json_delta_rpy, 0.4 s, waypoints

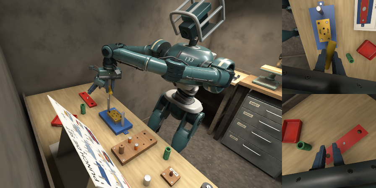R 513 -340 99, 56 -27 -79, -44 -90 0, 18. L 485 -140 201, 0 0 -100, 94 -34 0, 16. Base. Camera 832 463 594, -60 -62 -50, -76 64 11

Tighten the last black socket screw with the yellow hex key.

{"left": {"position": {"x": -0.1, "y": -0.1, "z": -6.3}, "rotation": {"roll": 0.0, "pitch": 0.0, "yaw": -0.2}, "grip": 0.00}}
